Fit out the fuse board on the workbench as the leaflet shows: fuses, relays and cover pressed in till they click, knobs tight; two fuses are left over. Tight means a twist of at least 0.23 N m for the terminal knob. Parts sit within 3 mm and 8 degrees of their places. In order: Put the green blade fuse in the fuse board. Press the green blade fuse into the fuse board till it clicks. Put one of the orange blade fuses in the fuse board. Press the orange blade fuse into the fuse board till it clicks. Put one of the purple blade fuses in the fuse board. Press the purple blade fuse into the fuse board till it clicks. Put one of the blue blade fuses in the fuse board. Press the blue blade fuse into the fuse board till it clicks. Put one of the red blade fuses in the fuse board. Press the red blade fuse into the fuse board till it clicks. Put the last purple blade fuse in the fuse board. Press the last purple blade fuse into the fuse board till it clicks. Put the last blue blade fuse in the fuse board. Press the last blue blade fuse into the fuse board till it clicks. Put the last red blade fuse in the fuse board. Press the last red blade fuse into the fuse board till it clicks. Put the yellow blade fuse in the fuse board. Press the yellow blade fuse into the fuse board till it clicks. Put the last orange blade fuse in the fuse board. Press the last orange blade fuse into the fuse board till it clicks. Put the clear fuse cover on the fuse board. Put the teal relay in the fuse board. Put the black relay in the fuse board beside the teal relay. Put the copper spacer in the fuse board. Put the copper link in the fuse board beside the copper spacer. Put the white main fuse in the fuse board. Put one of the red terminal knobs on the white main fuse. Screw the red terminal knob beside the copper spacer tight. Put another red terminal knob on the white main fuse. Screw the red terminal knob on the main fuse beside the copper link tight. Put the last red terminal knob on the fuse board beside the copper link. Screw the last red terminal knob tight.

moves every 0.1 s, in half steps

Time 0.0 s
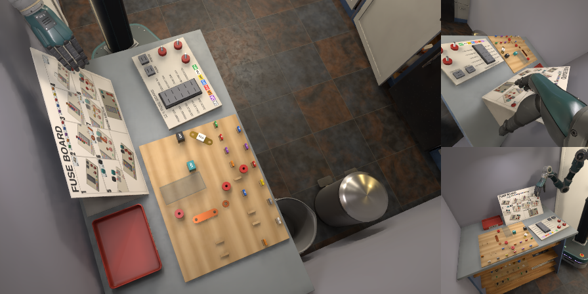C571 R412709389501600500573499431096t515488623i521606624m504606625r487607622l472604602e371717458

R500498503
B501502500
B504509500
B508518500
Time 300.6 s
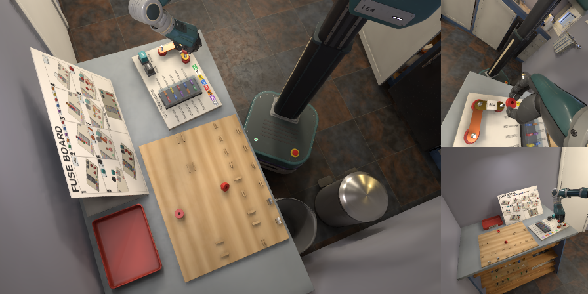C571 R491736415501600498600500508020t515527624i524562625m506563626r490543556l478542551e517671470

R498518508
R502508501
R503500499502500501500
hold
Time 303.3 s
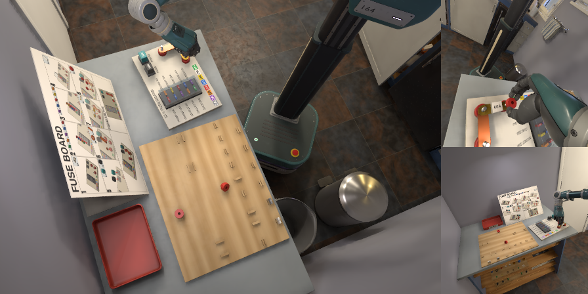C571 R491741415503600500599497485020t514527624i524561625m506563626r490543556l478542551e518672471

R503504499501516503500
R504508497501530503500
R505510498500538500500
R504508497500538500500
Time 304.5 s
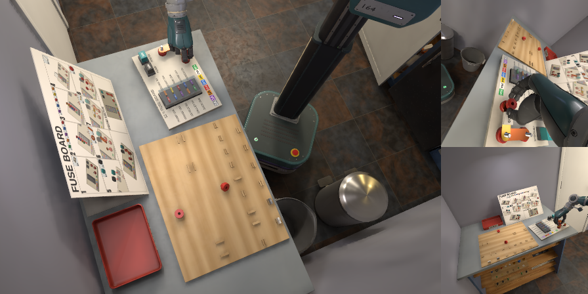C571 R491743415500600499507499400021t513525624i523559625m506561625r490543556l478542551e549685486

R501504489502602501500e598544502
R499502490499602502500e592542492
R499502490499600502500e589554472
R499502490501594503500e577558456
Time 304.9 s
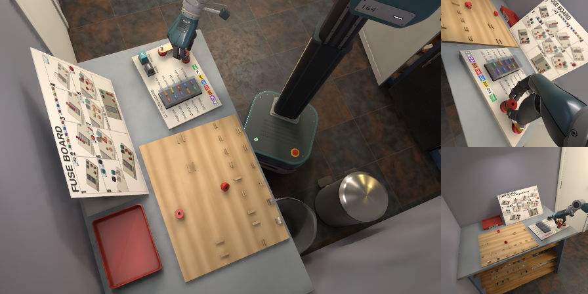C571 R490743415500600499439499421021t512524624i523559625m506561625r490543556l478542551e569694484

R499502490501564503500t504517496i500498499m500496498e547540465
Re517518482
Rt506517496
R500500491500500500500
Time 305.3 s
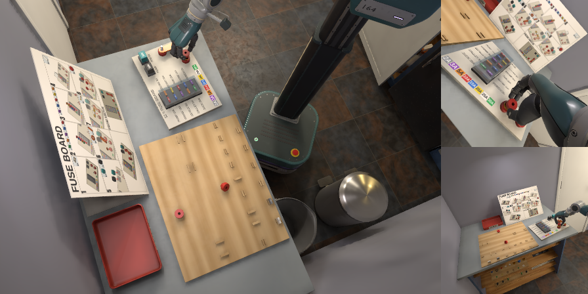C571 R490743415499600499425498434021t512524624i523559624m506561624r490543556l478542551e575699480

hold
hold
R501502498500510500500
R502502505500526500500
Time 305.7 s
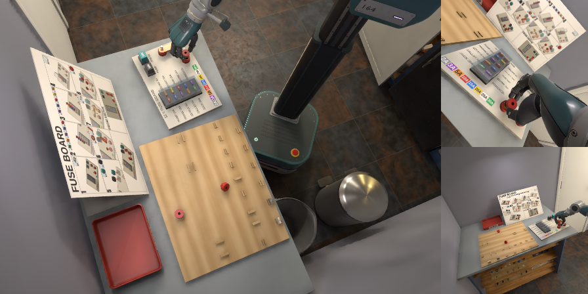C571 R490743416499600499421499438021t514525624i524560625m506561624r490543556l478542551e576700479

R502502505500556500500e536532460
R501502503502582501500t504516497i499495499m500494499e527536456
R500500500502594501500e507532456
R498500499502596501500e482530458
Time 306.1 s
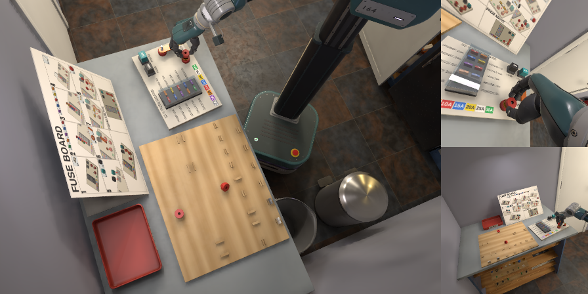C571 R490743416499600499400499490020t516527624i524562626m507563626r490543556l478542551e581707471

R498500499502598501500e460526461
R498500499502598501500t501515496i499493498m499493497e438522463
R500500500504598500500e428522453
R500498500504596500500e440536423
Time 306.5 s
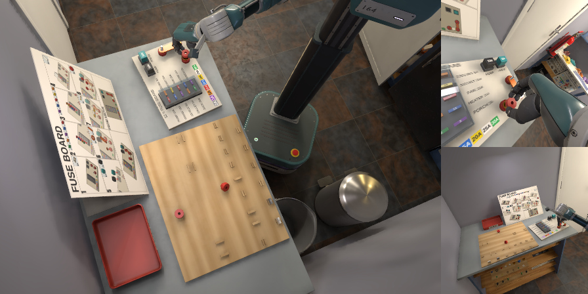C571 R490744417499600500418499557020t516526624i524561625m506562625r490543556l478542551e571711462

R498498499503596499500
R501498498503590499500
R501498498503558499500
hold
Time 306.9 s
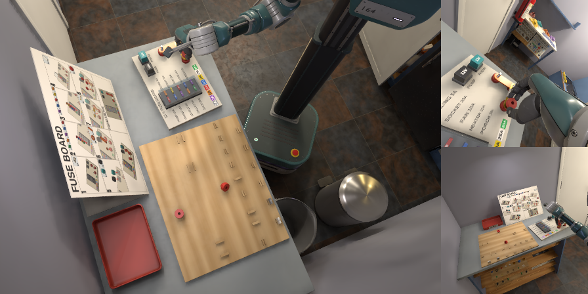C571 R490744417499600501456499590020t514527624i524561625m506563625r490543556l478542551e565719443

R500498500502504501500
hold
hold
R503498499500504500500t502511497i499496498m500495498
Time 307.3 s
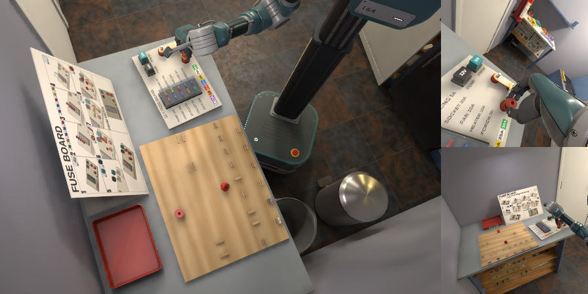C571 R490744417499600502457498590020t514527624i524561625m506563625r490543556l478542551e565719442

R505498498500506500500t501504499i500499499m500498499
R505498498500508500500t500499500i500501500m500501500
R504498500500500500500t500498500m500501500e513504477
R504498500500460500500t500498500i500501500m500501500
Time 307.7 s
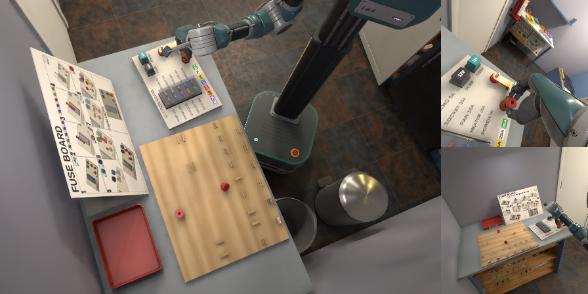C571 R490744417499600501457498590024t514525624i524563626m506565626r490543556l478542551e567720438

R502498501500416500500t500497500i500502500m500502500
R503498504500394500500t500495500i500507500m500506499r500499501l500499501e530458631
R503498504498390499500t501494500i499510500m500509499r500500503l500498504
R502500501497390501500t501497500m500506500r500498505l500499503e511420644
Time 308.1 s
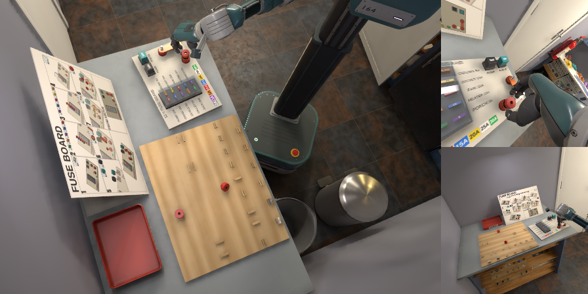C571 R490744417499600501407499536037t515520624i524572626m506572625r490542558l478540554e573712461

R500500500497390501500i500504500r500499503l501498503
R500498500497388501500t500501500m501500500r500497504l501499504
R503498499498390499500r500498504l501499504e464382606
R503498499498400499500l500501503
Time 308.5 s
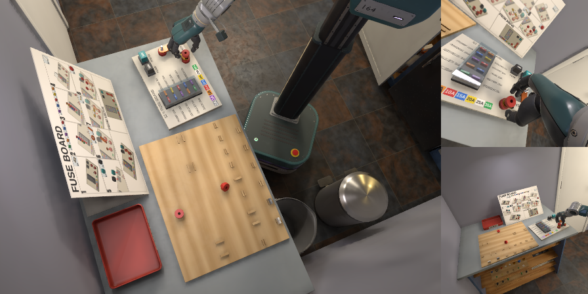C571 R491743417499600501409500459038t515520624i524574626m507573625r490539564l479539558e569690487

R501498498497410501500r500500502l500500502e418368569
R501500498497418498500e421394543
R501500498497426498500r500501501e447442514
R502498497498432499500r500501501e466480499
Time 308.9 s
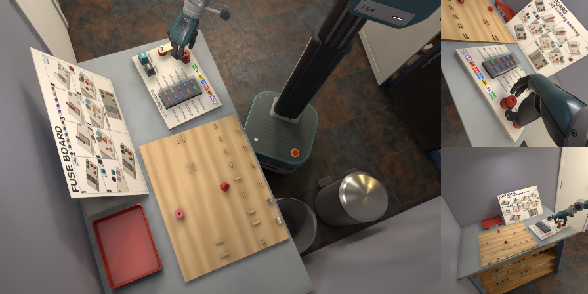C571 R490743417500600499446499416038t515520624i524574626m507573625r490540565l478539560e555670496

R502498497497434501500e475506488
R501498494498426499500e480540475
R501498494498416499500e478566458
R501498494498406499500e468578443
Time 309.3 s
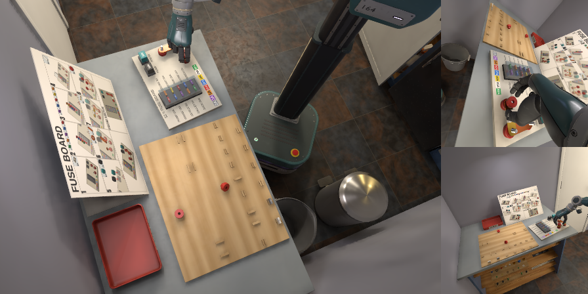C571 R490743416500600499498499400038t515520624i524574626m507573625r490540566l478539560e551677492

R500500496498396499500e441556437
R500498496498390499500
R501498498501390498500
R500498500501390498500
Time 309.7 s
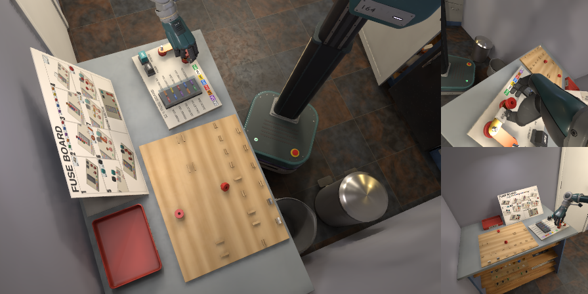C571 R490743416501600498569498428038t515520624i524574626m507573625r490540566l478539560e536681481

R500498500501390498500
R500498500501390498500e403448444
R500498500503390499500
R499498502503414499500
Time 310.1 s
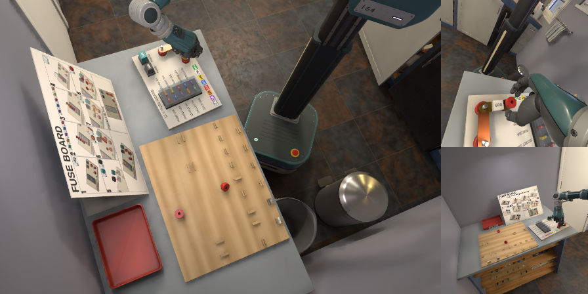C571 R490743415502600500600498499038t515520624i524574626m507573625r490540566l478539560e517672470

R502500501500456500500
hold
hold
R502500501
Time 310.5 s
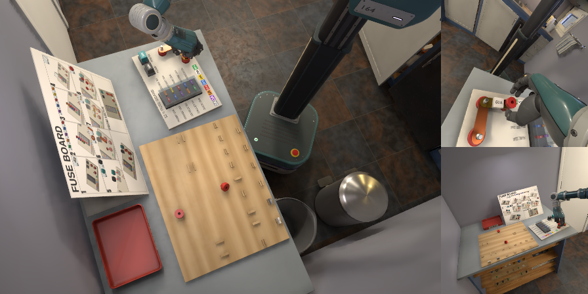C571 R491743415502600500599498510038t515520624i524574626m507573625r490540566l478539560e514670467

hold
hold
hold
R502498501500504500500t500502500i500496500m500497500
R500500500500508500500t500508500i500491500m500492500
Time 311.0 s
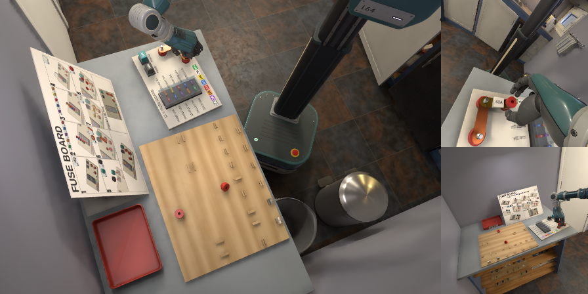C571 R490743415502600500600498509037t515521624i524573626m507573625r490540566l478539560e514670467

R502500501500510500500t500503500i500496500m500497500
R503500499500510500500t500506499i499497499m500498499r500500499l501500499
R503500499500510500500t501510498i499495499m499495499r500500497l501500497
R503498499500510500500t501514497i499493498m499493498
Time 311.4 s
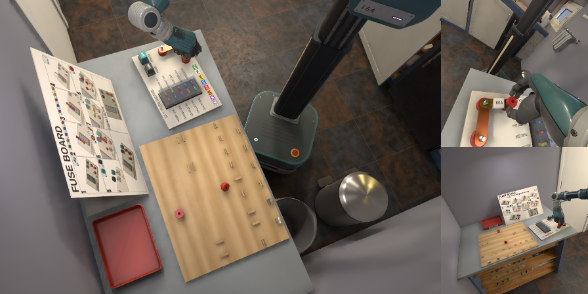C571 R490744415502600500600498501023t515528624i523566625m506567625r490540565l479539559e515671468

R503498499500508500500r500500497l501500497
R503498499500516500500t501512497i499494498m500495498r500500497l501501497
R504498500502548501500i499494499
R504500500502582501500m500494499r500500497l500500498e553526541
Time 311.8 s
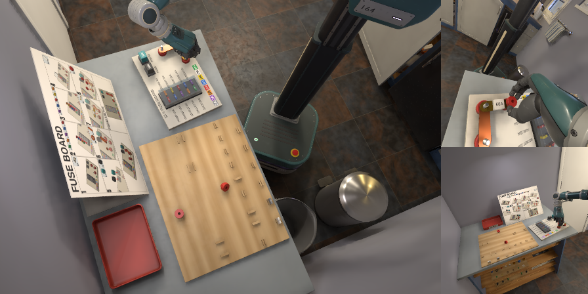C571 R490744415502600500599498483021t515530624i524565625m506565624r490540561l479540555e518673471

R505500498501600503500l500500498
R505500498501606503500r500501497l500500498
R505500498499606502500e589532550
R504502497500604500500t502513496m500496498l500501499
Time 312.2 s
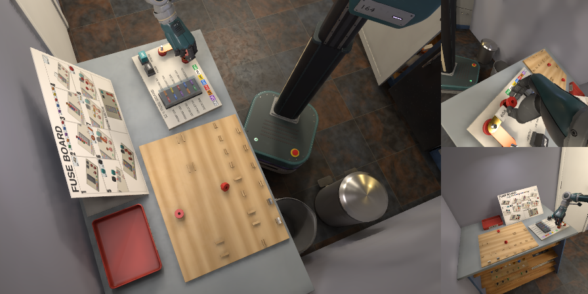C571 R490743416501600499560498420020t515529624i523564625m506564625r490541558l479540553e535680482

R504500497502604501500e603542528
R504500497502606501500r499501499l500501499e614554513
R503502495501606503500
R502502497501604503500e599540498
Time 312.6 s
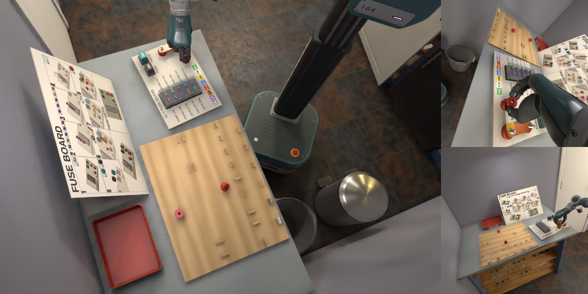C571 R490743417501600498488498401020t514529624i523564625m506565625r490542557l478541552e558688486

R502500497502602501500r500501499l500501499
R500500496502600501500
R498500495503600502500
R499500497503602502500e574578413
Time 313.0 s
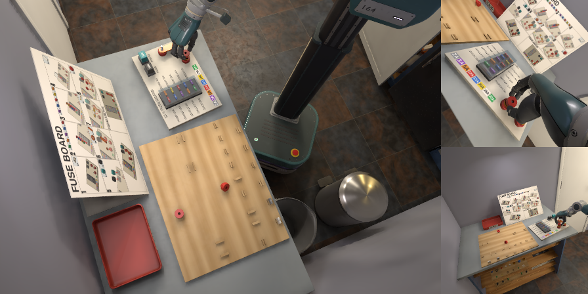C571 R491744417500600498425499434021t515529624i524565625m506565625r490542556l478542551e576699480

R499500497503606502500e546562422
R499500497503606502500e510538446
R498500499503606502500e475526463
R498498499502606501500e445522467
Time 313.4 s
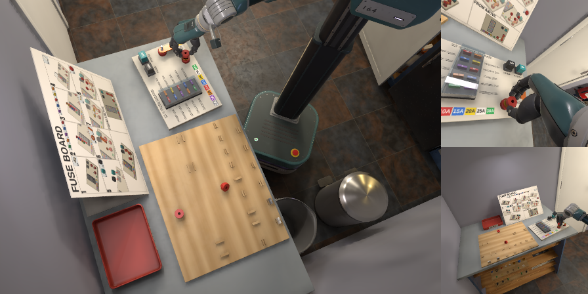C571 R491744417499600499400499504021t515529624i524565625m506565624r490542556l478542551e581709467

R498498499503606499500e419518468
R499498502504606500500e417524447
R499498502504606500500e437538408
R500498500504604500500
